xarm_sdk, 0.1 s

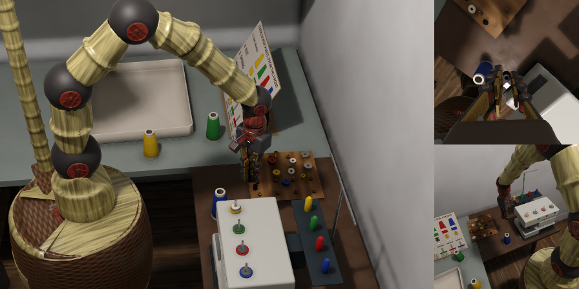R 502 -107 212, 0 1 -100, 37 -93 -1, 14. Base. Camera -168 -1185 1521, 33 65 -69, 89 -46 0
arm.set_servo_cartesian([501.8, -106.6, 211.5, -179.5, -0.1, 21.8])
arm.set_gripper_position(89)
base.move(0.0, 0.0, 0.0)

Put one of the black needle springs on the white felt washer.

arm.set_servo_cartesian([476.8, -130.7, 253.9, -179.5, 0.3, 19.3])
arm.set_gripper_position(76)
base.move(0.1, 0.0, 0.0)
